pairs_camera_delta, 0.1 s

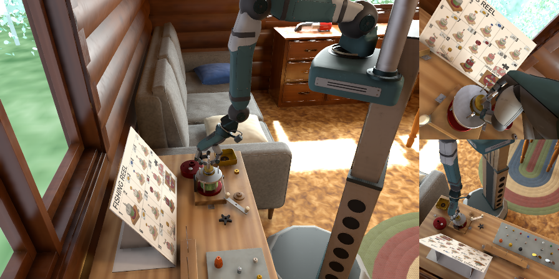R -6 98 1176, 2 89 45, -100 3 -1, 2, tips 17 33 107, 19 57 108, 6 44 68. Base. Camera 839, -1 -84 -54

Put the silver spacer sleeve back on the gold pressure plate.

position x=+0 y=+0 z=+0 grip=-2 thumb thumb_x=+0 thumb_y=+1 thumb_z=-1 index index_x=+0 index_y=-3 index_z=-1 middle middle_x=+0 middle_y=+0 middle_z=+0 | base forward=+0 left=+0 turn_left=+0.0
